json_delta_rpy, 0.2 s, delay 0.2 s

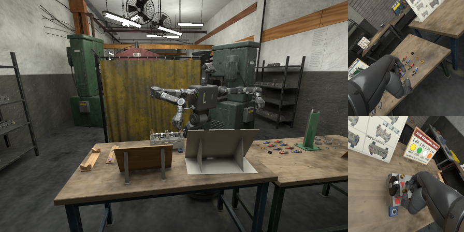R 282 -511 139, 1 0 -100, 57 -82 0, 2, tips 18 34 106, 18 57 108, 7 45 70, -10 41 62, -22 41 56. L 412 360 204, 5 -5 -100, -77 63 -7, 12, tips 17 -28 107, 18 -66 108, 6 -43 74, -10 -40 66, -22 -39 60. Base. Camera 1312 -1233 590, -81 53 -26, 55 84 -1

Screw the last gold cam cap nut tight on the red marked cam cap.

{"right": {"position": {"x": 0.5, "y": 0.2, "z": -0.3}, "grip": 0.07, "thumb": {"thumb_x": -5.1, "thumb_y": -0.3, "thumb_z": 1.1}, "index": {"index_x": 3.8, "index_y": -0.3, "index_z": 0.7}}, "left": {"position": {"x": 0.4, "y": 0.2, "z": -0.2}}}
